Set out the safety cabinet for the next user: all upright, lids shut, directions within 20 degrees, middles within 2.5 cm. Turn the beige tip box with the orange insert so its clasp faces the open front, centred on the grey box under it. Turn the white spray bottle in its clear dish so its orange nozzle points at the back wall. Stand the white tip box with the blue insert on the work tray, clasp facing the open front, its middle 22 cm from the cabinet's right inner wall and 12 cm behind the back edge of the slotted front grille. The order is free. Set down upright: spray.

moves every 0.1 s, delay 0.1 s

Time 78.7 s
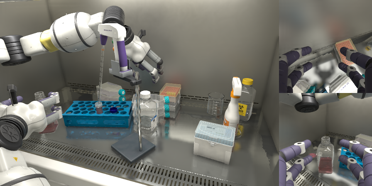C524 R399586424478519596598500522093t530441735i529559734m471560734r471440735e476625260 L513582494540581543574500432096t529561734i529440734m471440734r471560734e365540470

R523488456493486498500e580467490 L527502490498499500500
R525491454492487497500e579463488 L535504488498499500500
R525493454491489497500 L539504487498499500500
R525495453490492496500 L536503488498500499500
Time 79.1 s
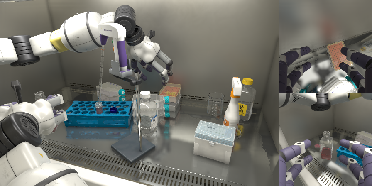C524 R408582405464528589593499537093t530440735i529559734m471560734r471440735e505614254 L525584489539583540574498433100t529563735i529437734m471437735r471563735e376541467

R526497454489494496500e551465486 L532502489498500499500
R522498459490495495500e544467488 L522502492
R519498466491497496500e534472491 L514501495500500499500
R513499476493498497500e523480495 L506501498
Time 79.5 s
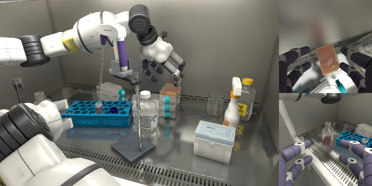C524 R418581386460541582590499544093t530441735i529559734m471560734r471440735e526602246 L537585485538584538574496433100t529563735i529437734m471437735r471563735e389541462

R508500486495498498500
R504501494 L499500501500500499500
hold
L500500500
